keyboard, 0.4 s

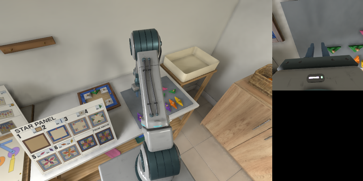R 25 730 604, 0 100 1, 89 -1 45, 24. Base. Camera 798, 0 75 66, 100 0 0

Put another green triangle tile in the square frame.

> d73 f5 s14
